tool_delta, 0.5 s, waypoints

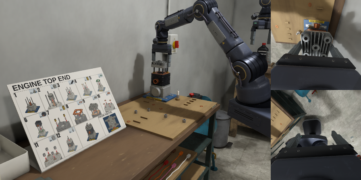R 726 88 1335, 0 100 0, 96 0 29, 110. L 158 223 1381, 0 100 0, -80 0 59, 94. Base. Camera 1298, 0 27 96, 100 0 0

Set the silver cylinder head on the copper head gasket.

R500500500 L500500510500500500487 B500500499
